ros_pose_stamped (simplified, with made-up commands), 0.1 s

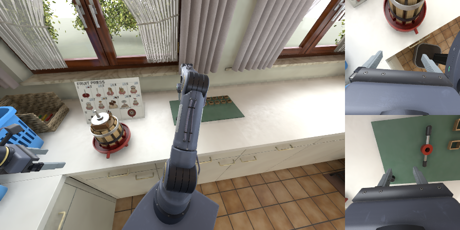R 295 -702 127, 0 1 -100, -76 -64 0, 58. L 523 12 217, 3 -42 -91, -100 -8 0, 110. Base. Head -59 46. Camera 14 -71 664, 36 -59 -72, -86 -52 0
right_pose: {position: {x: 0.2950, y: -0.7023, z: 0.1268}, orientation: {x: -0.907, y: 0.422, z: 0.001, w: 0.003}}
right_gripper: {position: 0.0584}
left_pose: {position: {x: 0.5230, y: 0.0124, z: 0.2172}, orientation: {x: 0.718, y: -0.661, z: 0.158, w: 0.147}}
left_gripper: {position: 0.1100}
base: {forward: 0.0000, left: 0.0000, turn_left: 0.000}
head: {pan: -1.027, tilt: 0.804}

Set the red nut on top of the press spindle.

right_pose: {position: {x: 0.2665, y: -0.7553, z: 0.1054}, orientation: {x: -0.907, y: 0.422, z: 0.000, w: 0.000}}
left_pose: {position: {x: 0.5229, y: 0.0123, z: 0.2172}, orientation: {x: 0.718, y: -0.661, z: 0.157, w: 0.147}}
